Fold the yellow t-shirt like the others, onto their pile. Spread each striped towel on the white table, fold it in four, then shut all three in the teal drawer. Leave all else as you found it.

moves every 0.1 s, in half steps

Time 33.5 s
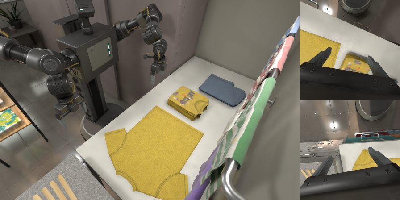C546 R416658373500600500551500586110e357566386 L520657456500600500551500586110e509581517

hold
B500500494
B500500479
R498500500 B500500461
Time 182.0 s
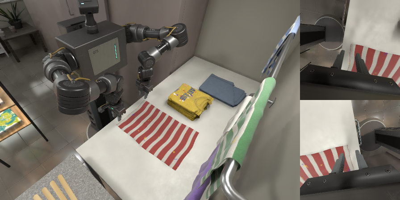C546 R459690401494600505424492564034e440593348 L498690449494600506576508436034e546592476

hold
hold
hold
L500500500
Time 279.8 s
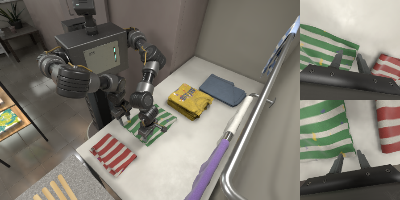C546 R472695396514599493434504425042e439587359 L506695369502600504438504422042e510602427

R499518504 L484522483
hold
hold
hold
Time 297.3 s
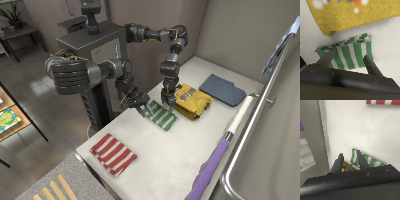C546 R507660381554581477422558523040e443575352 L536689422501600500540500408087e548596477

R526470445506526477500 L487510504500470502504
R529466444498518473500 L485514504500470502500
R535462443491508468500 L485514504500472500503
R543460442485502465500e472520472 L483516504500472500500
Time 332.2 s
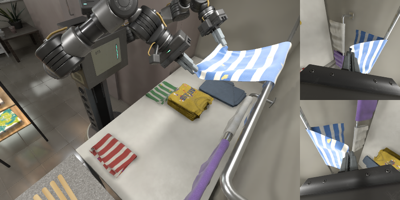C546 R541573362578559481442580514003e438561358 L580573408547559434534419452002e547567502

R426492521504496517500e444450508 L426494521515500510500e456428522
R437496519504496515500e450458509 L437496519513500510500e461442516
R454500513502498512500e460468508 L453498515511498508500e470460510
R474500508e477480507 L474500508e483478504
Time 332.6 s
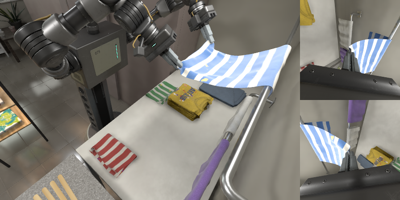C546 R529572365573566484435575514003e428554359 L568572412544566440539425446002e540556505

Le492490501
hold
hold
hold
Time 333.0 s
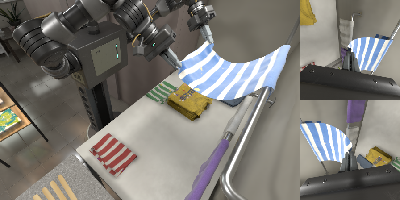C546 R529573365573567484435574514003e427552360 L568573412544567440539426446002e538555505

hold
hold
R498498500 L498500502
hold
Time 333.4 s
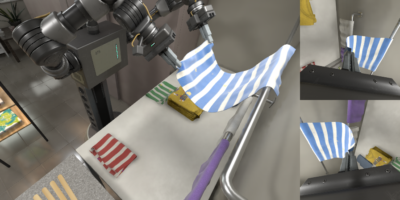C546 R529572365573567484435574514003e427552360 L568573412544567440539426446002e539555505

hold
hold
L500498500
hold
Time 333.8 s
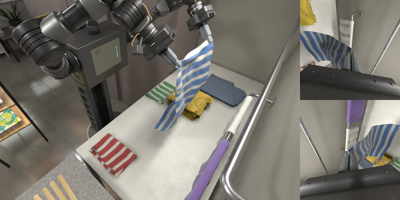C546 R529572365573567484435574514003e427552360 L568572412544567440539426446002e538555505

R500500502
hold
hold
hold
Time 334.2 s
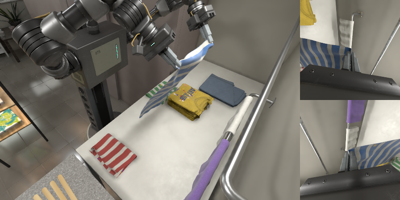C546 R529572366573567484435574514003e427552360 L568572412544567440539426446002e538555505

hold
hold
hold
hold
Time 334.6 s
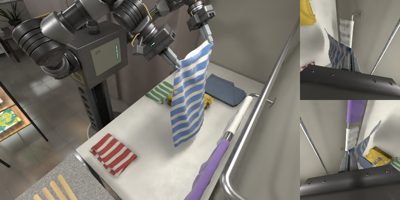C546 R529572366573567484435574514003e427552360 L568572412544567440539426446002e538555505

hold
hold
hold
hold
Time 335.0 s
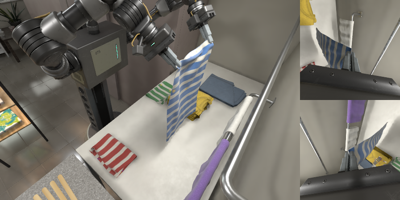C546 R529572366573567484435574514003e427552360 L568572412544567440539426446002e538555505

hold
hold
hold
hold
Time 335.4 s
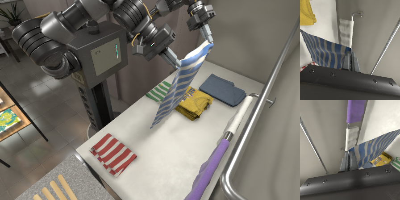C546 R529572366573567484435574514003e427552360 L568572412544567440539426446002e538555505

hold
hold
hold
hold
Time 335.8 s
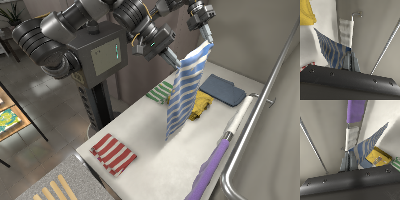C546 R529572366573567484435574514003e427552360 L568572412544567440539426446002e538555505

hold
hold
hold
hold
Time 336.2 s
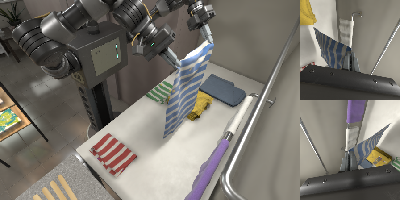C546 R529572366573567484435574514003e427552360 L568572412544567440539426446002e538555505

hold
hold
hold
hold
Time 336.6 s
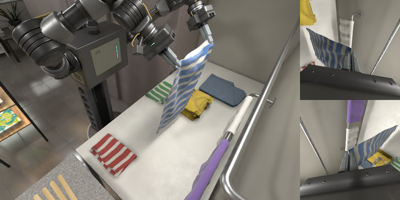C546 R529572366573567484435574514003e427552360 L568572412544567440539426446002e538555505

hold
hold
hold
hold
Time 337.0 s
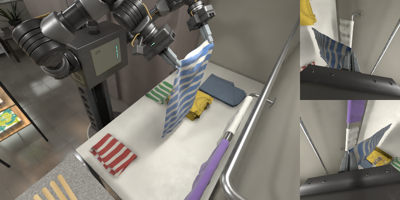C546 R529572366573567484435574514003e427552360 L568572412544567440539426446002e538555505

hold
hold
hold
hold
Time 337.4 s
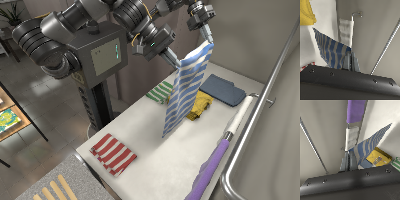C546 R529572366573567484435574514003e427552360 L568572412544567440539426446002e538555505

hold
hold
hold
hold
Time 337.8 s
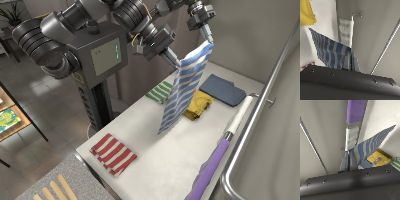C546 R529572366573567484435574514003e427552360 L568572412544567440539426446002e538555505

hold
hold
hold
hold
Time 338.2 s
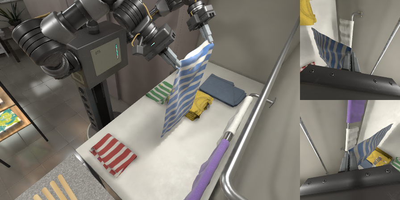C546 R529572366573567484435574514003e427552360 L568572412544567440539426446002e538555505

hold
R506500487500502498500e494498499 L504500488498500500500e496496497
R512502472499504494500e488496498 L512502473496498497500e491492493
R519504452497508491500e487500494 L521504455493494495500e485490482
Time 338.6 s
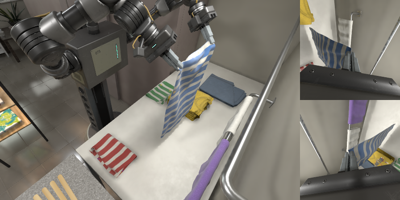C546 R530572362574565482437576515003e426552360 L570573409545566439539424447002e538554505

R525508441498510490500e496510487 L525508441491492493500e482492473
R528510435498510488500e503520482 L530510434489492490500e487502464
R530514434496510485500e503526478 L532514434487492490500e494512459
R530516436496510485500 L532516438487492490500
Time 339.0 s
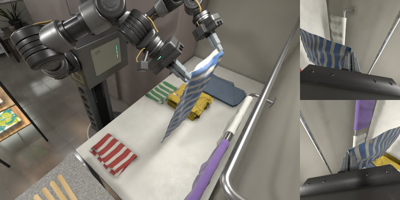C546 R536575350578558476444581517003e426555357 L575575396552559438537419455002e535554498

R530516438496512485500 L529518440489492490500
R530518438496512487500 L531518440489494492500
R530520436494510487500 L532522436489494492500
R532526432494510487500 L534524434489496490500
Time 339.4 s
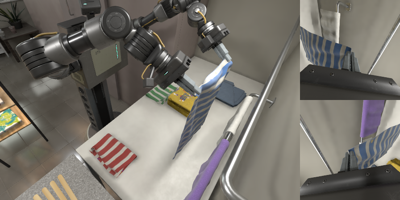C546 R542578338580551469452586518003e428560353 L582579384558551436535414462002e534559488

R532530432494510487500 L534528432489496490500
R530534436494510487500 L534534438489496490500
R526534447496510487500 L526536447489496490500
R515540466495508491500 L517542468491496493500
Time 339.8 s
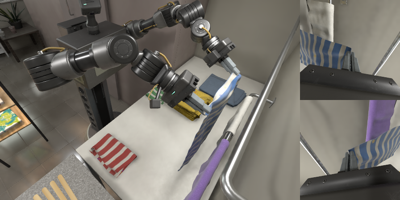C546 R548585326582543462461590519003e431568349 L588586373562544435530410468002e534566478

R504546486497508493500 L506546487
R491556503498506498500e492520483 L493556505
R484564514502506502500 L484562514502498500500
R477566519503504505500 L477568519504498503500
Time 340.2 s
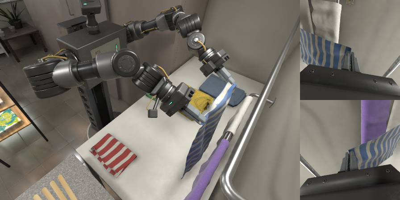C546 R546596326580543458462590520003e430573345 L586597373563543435530410469002e539572479

R472566522503504507500 L473566520505498505500e516512515
R468560524505504509500 L470562524507498507500
R465556529506502511500 L466556527509498509500
R463552533508502513500 L462552535511498510500
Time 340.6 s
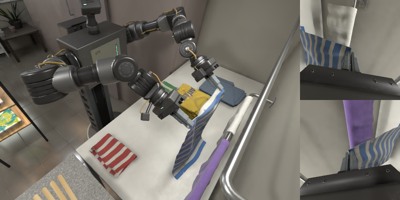C546 R540608331577548458458587523003e428576343 L580609378562548438534412466002e542574482

R460552537508502513500 L458550536510498512500
R458550538508504513500 L456550538510498512500
R456548538506502513500e494494499 L458548538510500512500e506496511
R456548538506502513500e494492501 L458548538511500510500e500490510
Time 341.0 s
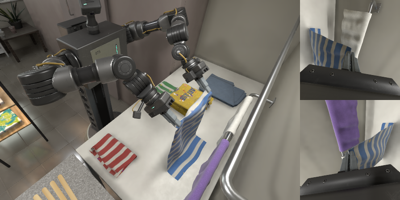C546 R532618338572557459451582528003e426576342 L572618385559557442541418461002e544575485

R458550538508502513500e496492501 L458548538511498510500e499492506
R458550538508504513500e499490506 L456552538512498512500e502500502
R458550534508504513500e501490504 L458552536512498512500
R460552535508504513500e503494505 L460554535512498512500
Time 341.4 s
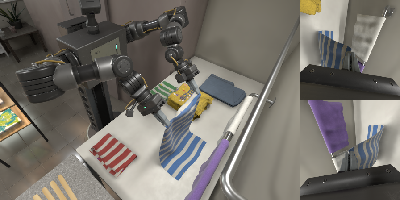C546 R524628345566564461445577533003e426574343 L563628392555565447547424455002e544574486

R460552535510504514500 L460552535510498512500e498498500
R460552537510504514500 L458552534510498512500e492490499
R458552534508504513500 L458550534510498512500e492488499
R458552536508504513500 L458552534512498512500e490486497
